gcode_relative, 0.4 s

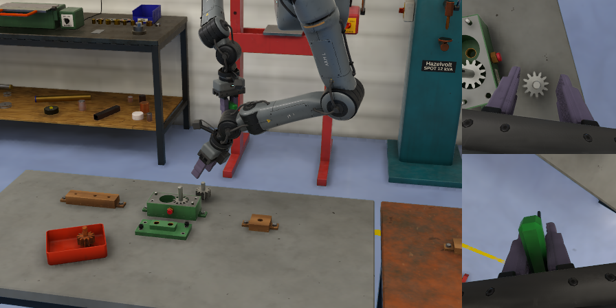R 225 -208 221, 0 0 -100, 85 52 0, 22. L 305 -34 104, 44 -29 -85, -56 -83 -1, 50. Base. Camera 165 1769 971, 3 -91 -41, -100 -3 0

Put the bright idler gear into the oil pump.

T1 G91 G1 X0.0 Y0.0 Z0.0 A0.0 B0.0 C0.0 S0.4
T2 G91 G1 X-0.3 Y0.6 Z-31.1 A-0.2 B0.4 C0.5 S36.2
